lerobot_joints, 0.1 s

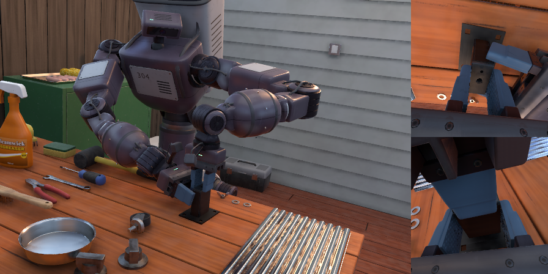R joints 93 -8 -67 48 -80 11 -48, 617 432 53, 13 96 -26, 99 -13 1, 52. L joints 45 88 -22 107 -96 83 28, 620 449 88, 1 0 -100, -6 -100 0, 25. Torso joints 116. Camera 1469 878 474, -86 -44 -26, -48 87 9
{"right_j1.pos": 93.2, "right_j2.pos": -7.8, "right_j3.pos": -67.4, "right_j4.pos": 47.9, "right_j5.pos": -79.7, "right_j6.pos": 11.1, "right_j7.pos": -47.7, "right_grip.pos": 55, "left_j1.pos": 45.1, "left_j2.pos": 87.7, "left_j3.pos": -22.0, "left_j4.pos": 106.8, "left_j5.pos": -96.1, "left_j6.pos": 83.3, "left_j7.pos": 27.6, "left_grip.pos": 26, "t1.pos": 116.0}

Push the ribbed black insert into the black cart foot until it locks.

{"right_j1.pos": 93.6, "right_j2.pos": -7.6, "right_j3.pos": -67.6, "right_j4.pos": 48.2, "right_j5.pos": -79.9, "right_j6.pos": 11.0, "right_j7.pos": -47.2, "right_grip.pos": 40, "left_j1.pos": 44.8, "left_j2.pos": 86.9, "left_j3.pos": -22.6, "left_j4.pos": 106.2, "left_j5.pos": -97.2, "left_j6.pos": 82.4, "left_j7.pos": 27.3, "left_grip.pos": 13, "t1.pos": 114.7}
